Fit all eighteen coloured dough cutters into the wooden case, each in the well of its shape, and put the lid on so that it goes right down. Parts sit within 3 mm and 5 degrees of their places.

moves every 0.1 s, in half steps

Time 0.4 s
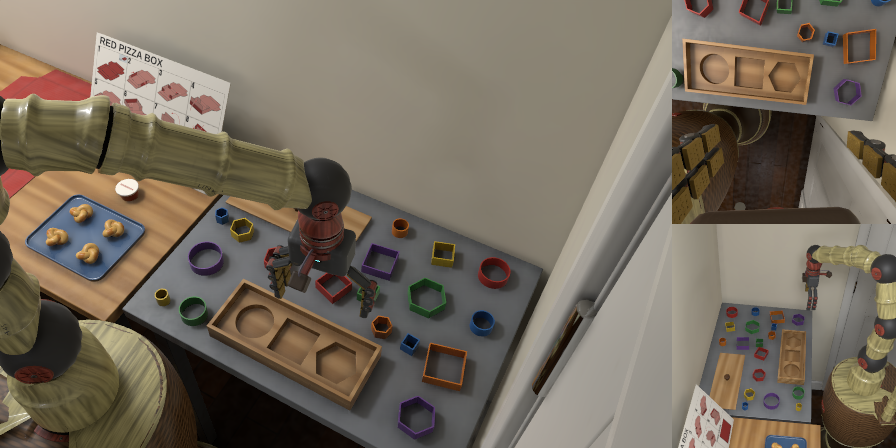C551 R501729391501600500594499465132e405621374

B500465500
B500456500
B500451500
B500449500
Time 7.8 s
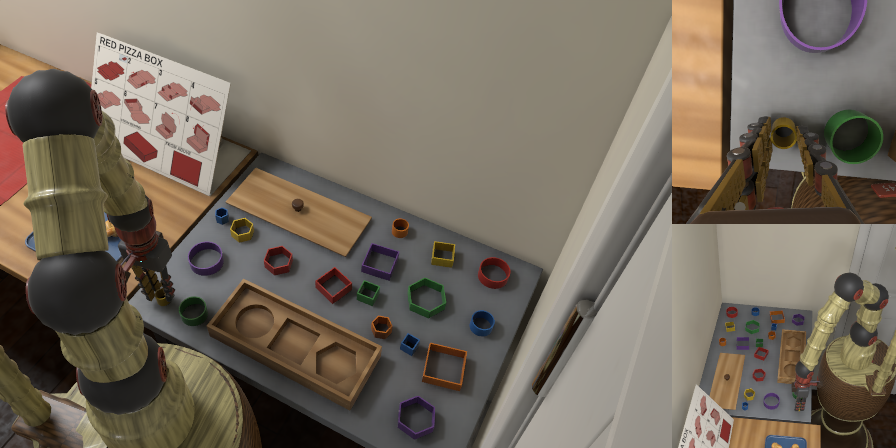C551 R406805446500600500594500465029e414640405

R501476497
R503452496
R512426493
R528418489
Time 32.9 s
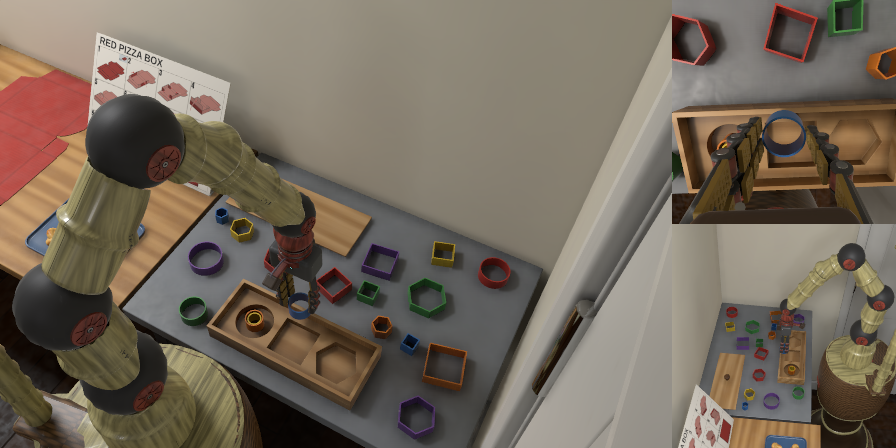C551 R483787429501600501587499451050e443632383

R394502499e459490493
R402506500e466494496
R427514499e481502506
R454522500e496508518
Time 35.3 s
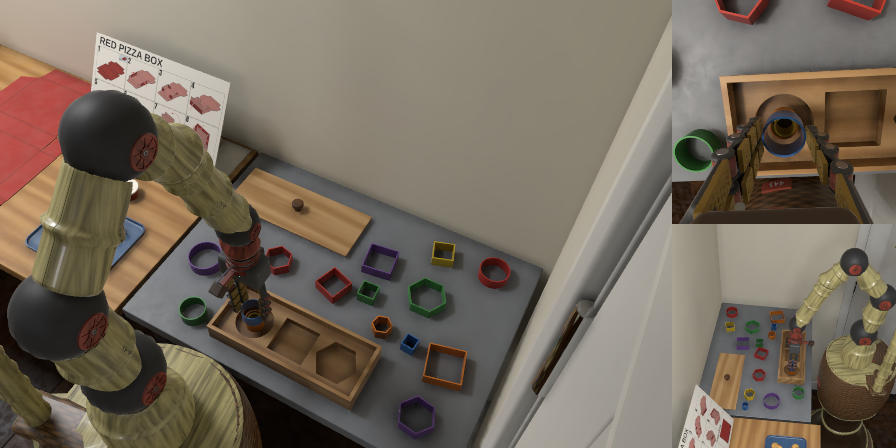C551 R460794429500600501587500450050e437632385

R502508499
R501508497
R501508497
R501510497
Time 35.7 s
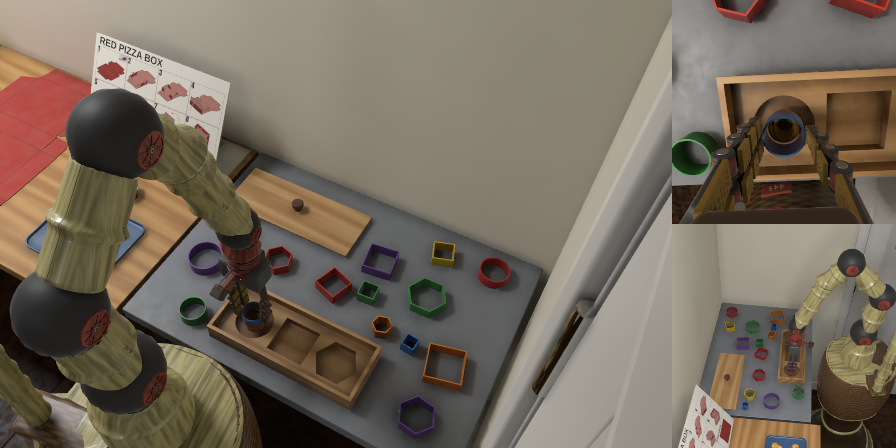C551 R461796429500600501587500450050e438633387

R501510497
R499510498
R499508498
R501508497
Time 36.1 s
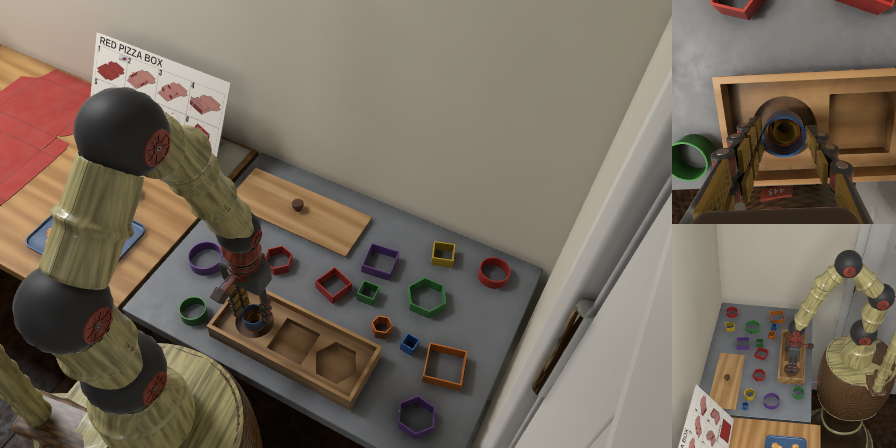C551 R460799429500600501587500450050e439635390

R501508497
R501508497
R501508497
R501508497
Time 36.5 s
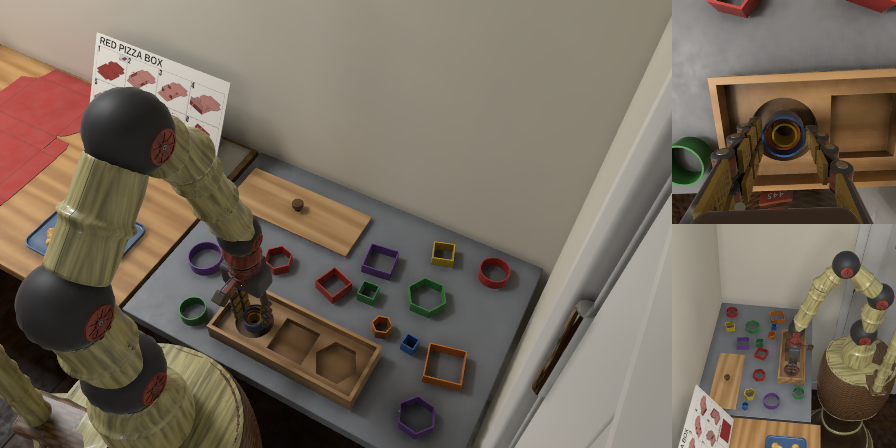C551 R461802429500600501587500450050e441636392

R501506497
R501504497
R499502498
hold
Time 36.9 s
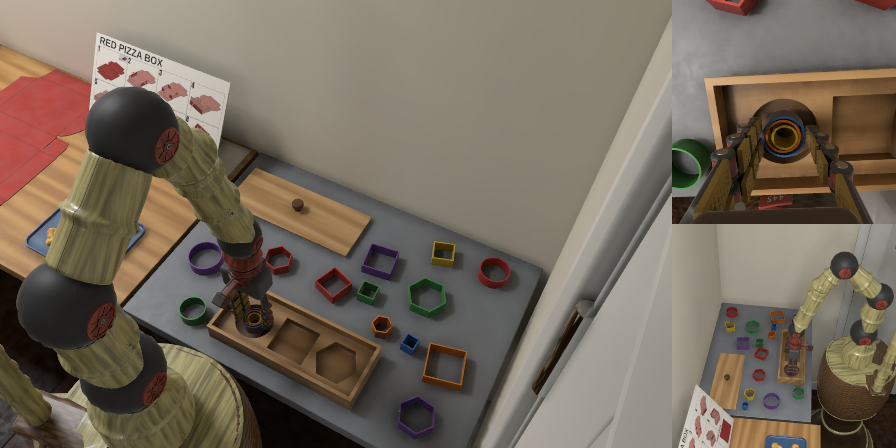C551 R461803429500600501587500450050e441637393

hold
R501496497500500500510
R501496497500500500507
hold
hold
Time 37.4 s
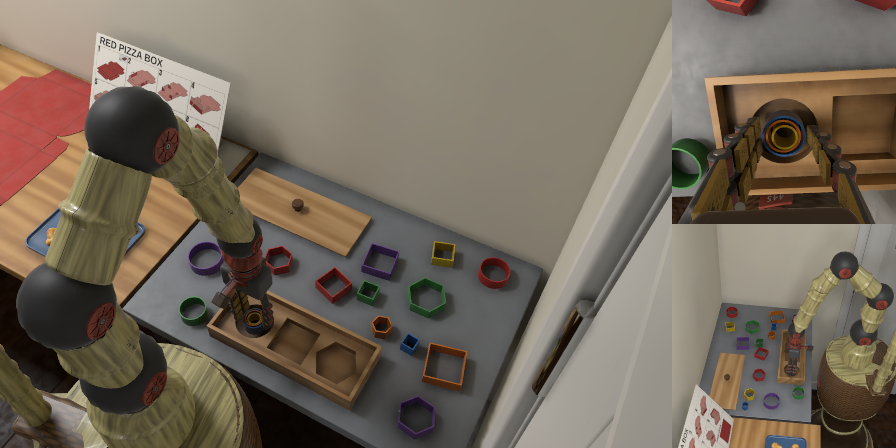C551 R461803429500600501587500450056e441637393

hold
hold
hold
R499478498
R497454499500498500500
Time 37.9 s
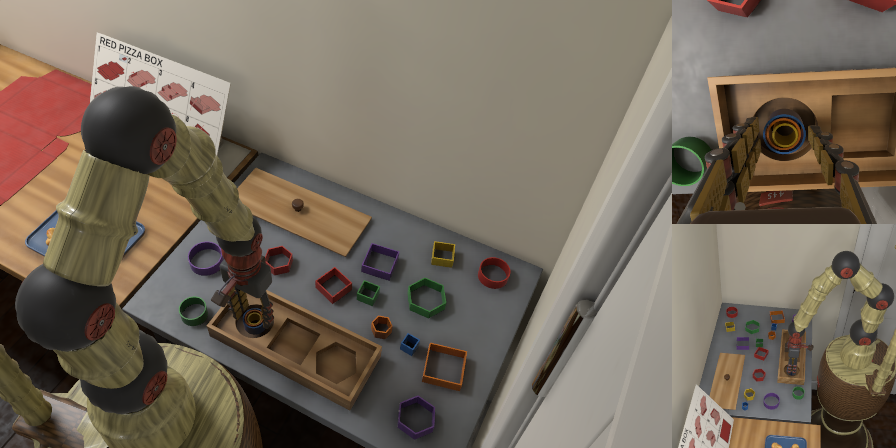C551 R460800429500600501587500451057e440636391

R480446502500486500500
R457454505500472500515
R443470509498464501500
R441482514498464501500
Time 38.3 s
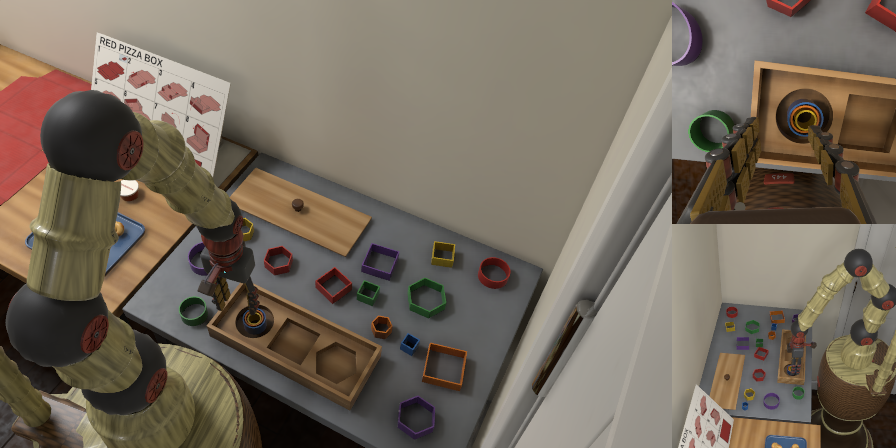C551 R451791431501600500595499469058e433631384

R441492512499462503500
R440496511501462502500
R440498508501462502500
R441500510499462503500
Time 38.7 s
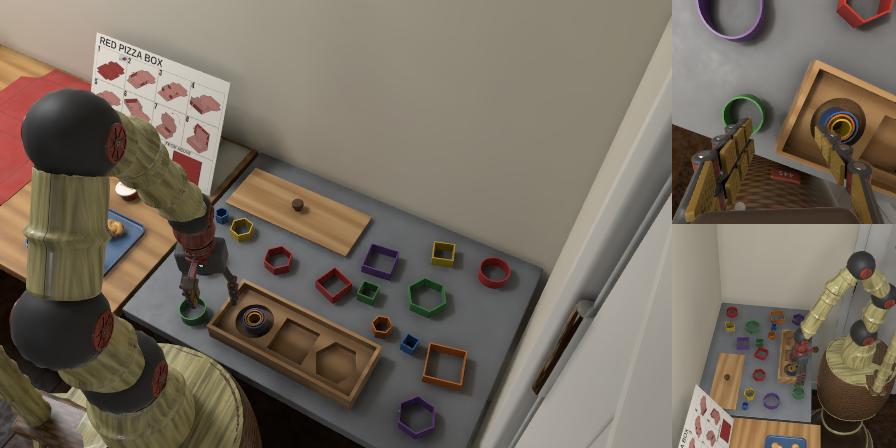C551 R438791434501600500600499496072e428630383

R441504512499464503500
R442510511499466503500
R455520506499476503500
R476528502
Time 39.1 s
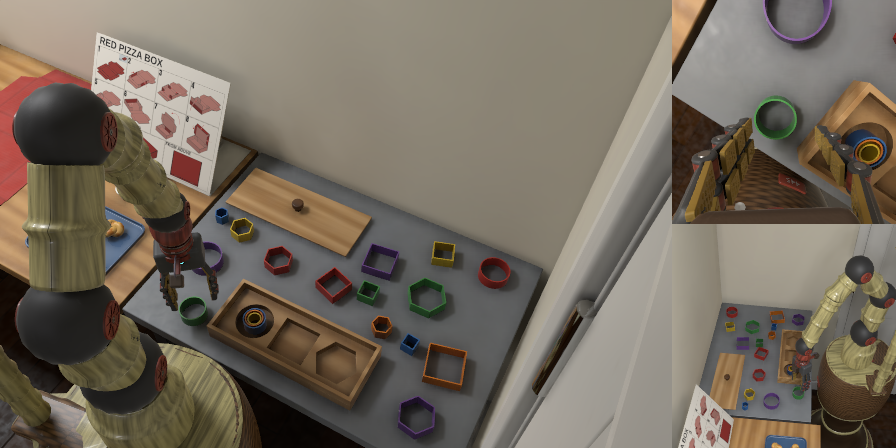C551 R427794436501600499599499517072e424632388

R491522500
R499508498
hold
hold
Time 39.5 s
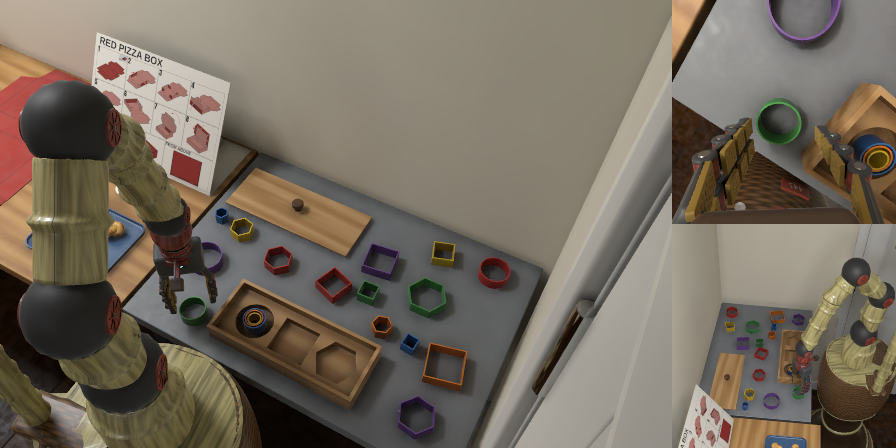C551 R427797436500600500599500517072e424633391

R494516501
R486534503
R489536501
R498526501503500501482
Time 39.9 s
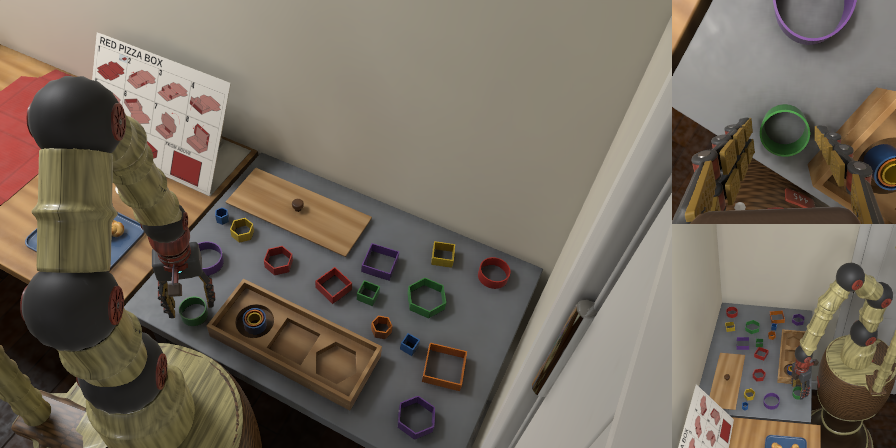C551 R425803437500600499599500517072e423637397

R503514496
R502504495
R501498497500500500500
hold
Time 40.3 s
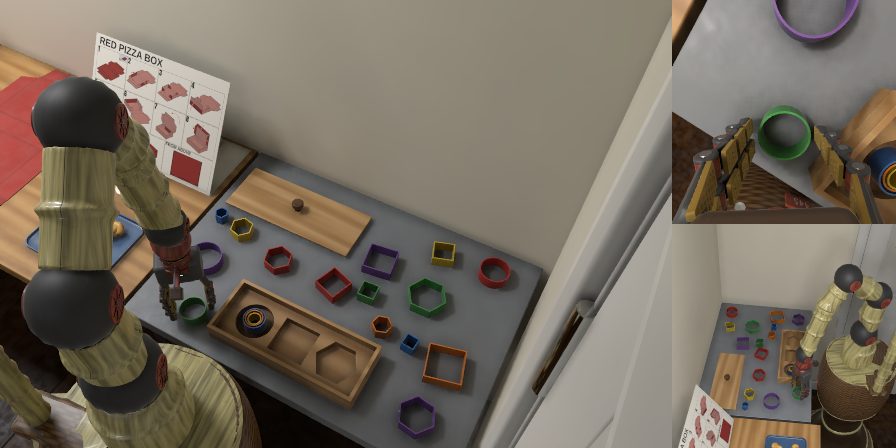C551 R425805437500600500599500517067e424638399

hold
R501498497
hold
hold
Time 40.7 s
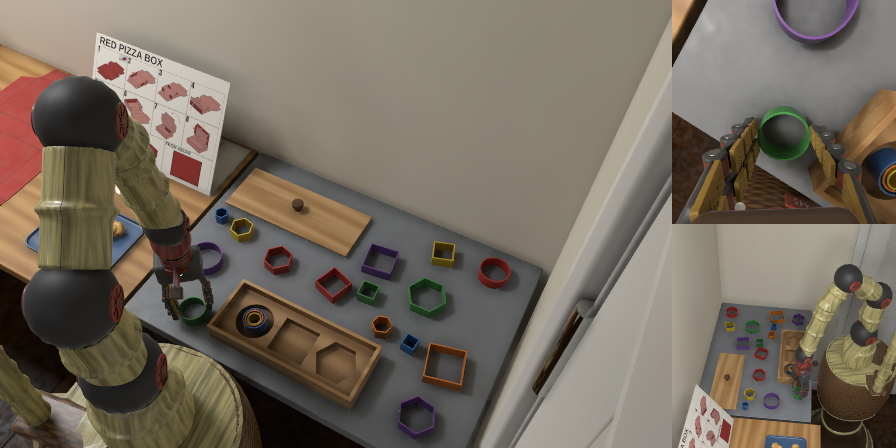C551 R425805437500600500599500517060e424638399

R501476497
R503452496
R513430495
R529422491
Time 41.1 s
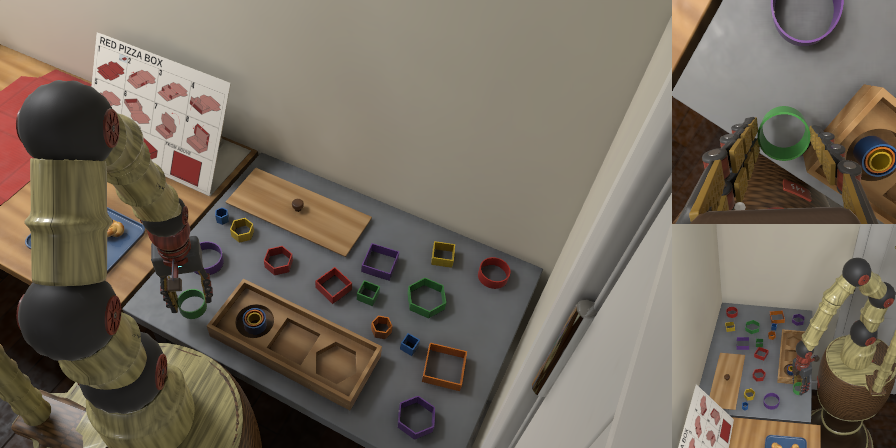C551 R426794437500600500599500517060e424633390

R557436487500502500500
R581460481
R594480480499502498500
R596492479
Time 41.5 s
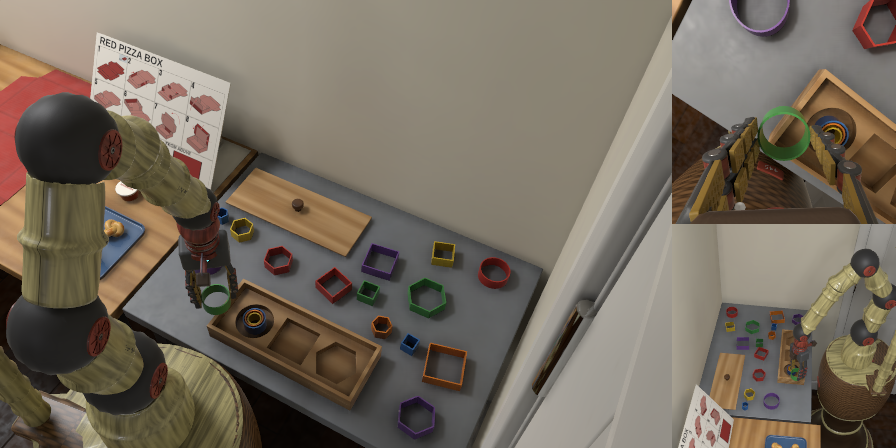C551 R446787433499600501599501515060e430629380

R593502478500504496500
R584508479
R564516483
R542522488
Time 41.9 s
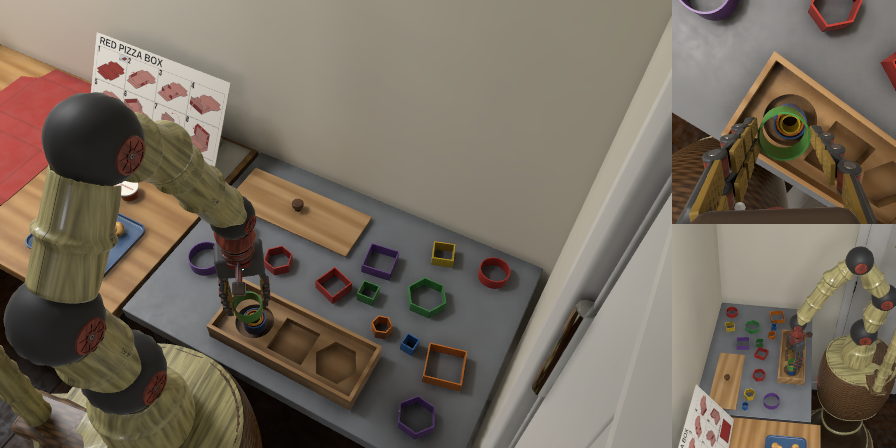C551 R459790429500600501599500514060e434630381

R519520494
R505514497
R499506498
R501502497
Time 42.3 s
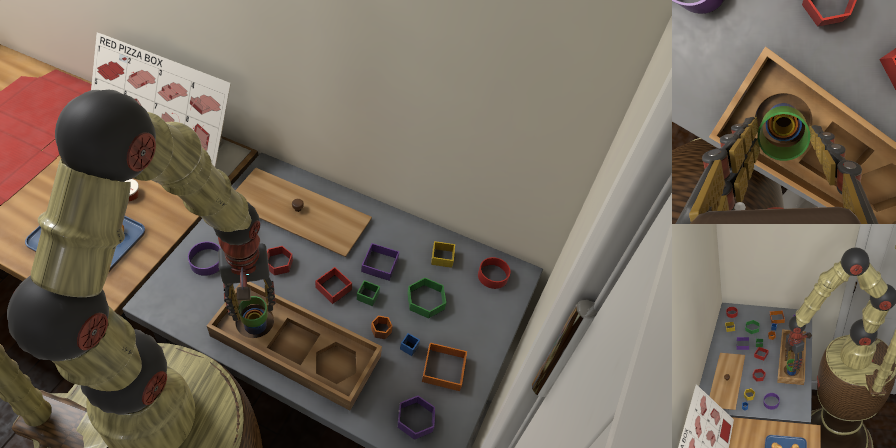C551 R460793429501600501599499514060e436631384

R501500497
hold
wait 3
R501500497
R499502498
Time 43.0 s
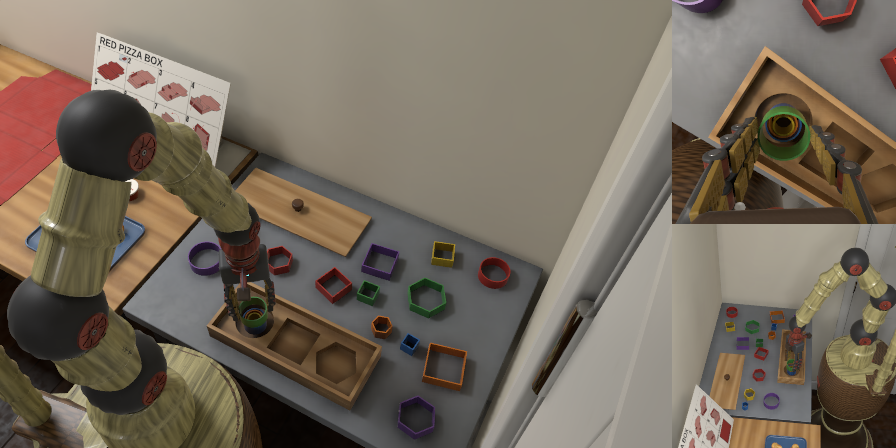C551 R461793429501600501599499514060e437632385

R499506498
R499508498
R501508497
R501508497
